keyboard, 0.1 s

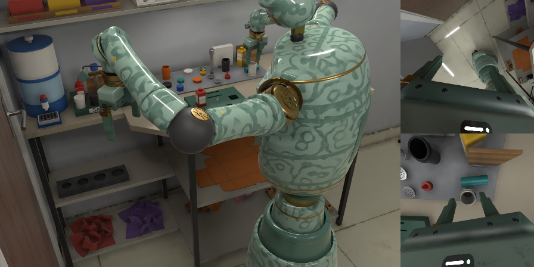R 223 803 1810, -8 99 13, 80 -1 60, 55. L -211 565 895, 0 100 0, 39 0 92, 110. Base. Camera 889, -2 56 83, 100 3 0

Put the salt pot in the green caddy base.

R> d1 f8
